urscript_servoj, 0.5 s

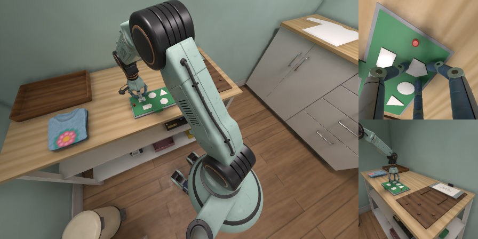R joints 5 30 87 1 53 18, 529 -48 36, 0 0 -100, 91 -40 0, 43, tips 0 -31 146, 25 15 146, -25 15 146. Torso joints 210. Base. Camera 22 160 592, 35 -38 -86, -74 -67 0
servoj([0.0888, 0.5171, 1.5269, 0.0199, 0.9180, 0.3165])
rq_move(177)
set_thumb([0.000, -0.031, 0.146])
set_index([0.025, 0.015, 0.146])
set_middle([-0.025, 0.015, 0.146])
set_torso([0.210])
set_base([0.000, 0.000, 0.0000])

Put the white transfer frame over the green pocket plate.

servoj([0.1639, 0.4518, 1.5069, 0.0128, 0.9495, 0.2478])
rq_move(164)
set_thumb([0.000, -0.033, 0.146])
set_index([0.029, 0.016, 0.147])
set_middle([-0.029, 0.016, 0.146])
